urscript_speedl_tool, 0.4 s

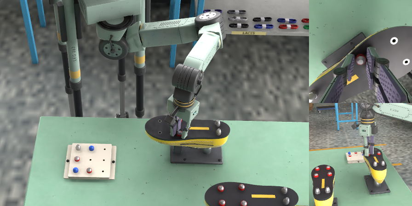R 128 1305 1012, 0 100 0, -81 0 58, 21. Base. Camera 1460, 3 76 65, 100 -4 0

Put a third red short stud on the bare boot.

speedl(in_tool([-0.001, 0.000, -0.024, 0.00, 0.00, -0.71]), a=5)
rq_move(210)
set_base([0.000, 0.000, 0.000])
